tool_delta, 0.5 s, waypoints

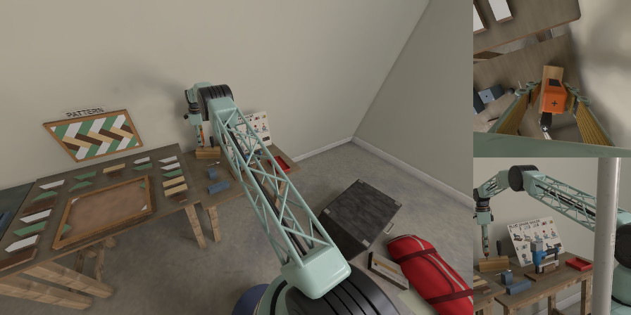R -275 708 1013, 0 100 1, -3 -1 100, 60. Base. Head -18 41. Camera 867, 0 66 75, 100 0 0

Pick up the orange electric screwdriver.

R500500501501500500472 B500500500 E500500
